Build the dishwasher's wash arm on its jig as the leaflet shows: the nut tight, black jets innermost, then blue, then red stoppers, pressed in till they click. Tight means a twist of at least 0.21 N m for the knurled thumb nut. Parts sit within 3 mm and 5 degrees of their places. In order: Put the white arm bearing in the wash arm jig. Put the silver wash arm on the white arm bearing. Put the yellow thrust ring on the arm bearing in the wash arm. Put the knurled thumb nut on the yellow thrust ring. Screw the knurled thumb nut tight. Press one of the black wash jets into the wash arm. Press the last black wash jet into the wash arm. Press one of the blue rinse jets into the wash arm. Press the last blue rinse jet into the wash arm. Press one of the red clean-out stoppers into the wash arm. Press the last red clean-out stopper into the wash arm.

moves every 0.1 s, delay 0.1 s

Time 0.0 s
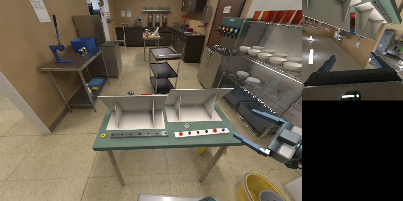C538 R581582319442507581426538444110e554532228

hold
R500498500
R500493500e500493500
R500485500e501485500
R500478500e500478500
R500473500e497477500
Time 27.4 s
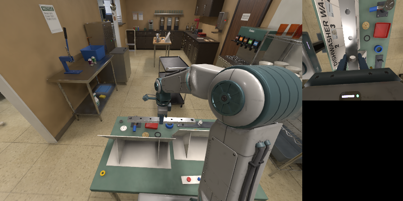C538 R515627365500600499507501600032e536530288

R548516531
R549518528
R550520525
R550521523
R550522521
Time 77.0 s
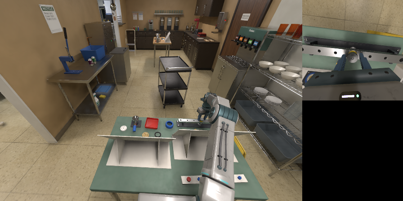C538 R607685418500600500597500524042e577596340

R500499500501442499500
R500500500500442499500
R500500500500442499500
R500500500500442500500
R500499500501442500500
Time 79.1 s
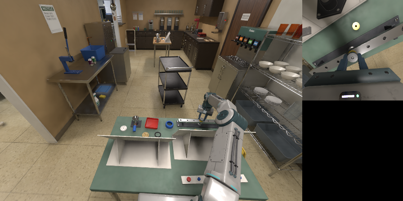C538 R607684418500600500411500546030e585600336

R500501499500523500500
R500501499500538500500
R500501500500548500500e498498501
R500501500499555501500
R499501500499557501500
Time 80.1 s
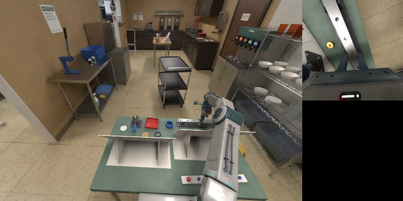C538 R607684418500600501544500590030e581597338

R500502500499557501500
R500502500499557501500
R500502500499557501500
R500502500499557501500
R500502500499557501500
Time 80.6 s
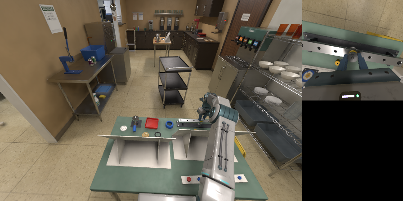C538 R607684418501600501599499512030e577595340

R500502500499557501500
R500502500499556501500
R500502500499556501500
R500502500500557501500
R500502500500557501500
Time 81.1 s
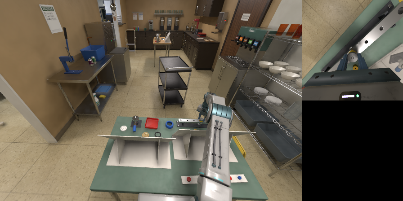C538 R607684418501600500565499424030e572595342

R500502500500557501500
R500502500500557501500
R500503500500557501500
R501503500500557501500
R501503499499557501500
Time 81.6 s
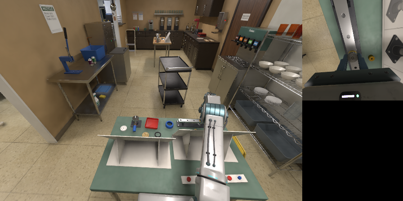C538 R607684418501600500472501404030e568595344

R501503499499557501500
R501503499499557501500
R500503499499556501500
R500503499499556501500
R500503499499557501500
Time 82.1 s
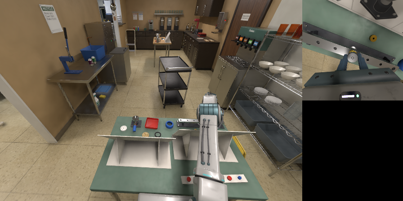C538 R607684418501600501405501470030e564597346

R500503499499557501500
R500503499499546501500
R500503499499532501500
R501504498499522501500e492509505
R501504498499514501500e487512506
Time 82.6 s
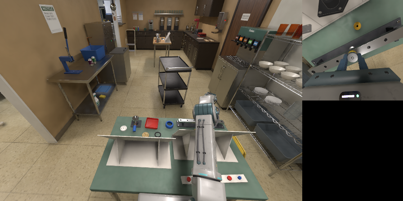C538 R607684418501600501411501546030e560598348

Re489511505
hold
hold
R500503499499500501515
R500503499499500501512
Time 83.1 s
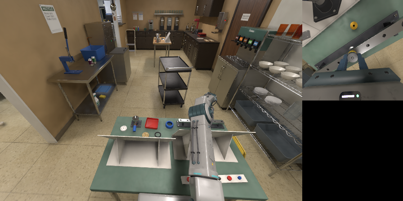C538 R607684418501600501415500553030e557601349

hold
R500500499500485500500
R500500499501464499500
R501500500501448499500
R500499500501443500507
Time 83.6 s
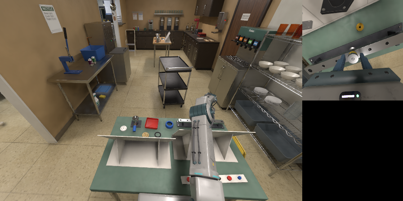C538 R607685417500600500403500525043e557601349

R500500500500442500500
R500500500500442499500
R500499500501442499500
R499499500501442500500
R500499500500442500500
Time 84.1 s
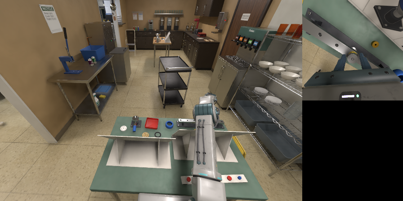C538 R607685418500600500427501431042e561598347

R500500500500442500500
R500500500501442500500
R500500499501442500500
R500500500501442499500
R500499501500442499500
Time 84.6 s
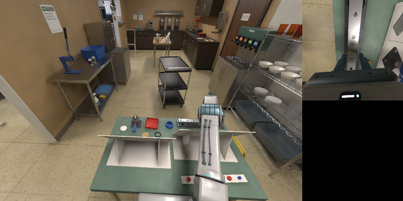C538 R607685417500600500520500402042e565597346

R500500500500442499500
R500500500500442500500
R500500500501442500500
R500500500501442500500
R500500499501442499500
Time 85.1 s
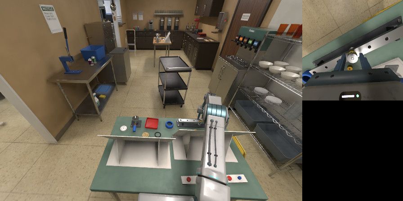C538 R607685418500600500593500464042e569596344

R499500500500442499500
R499499500500442499500
R500499500500442500500
R501500500501442500500
R501500500501442500500
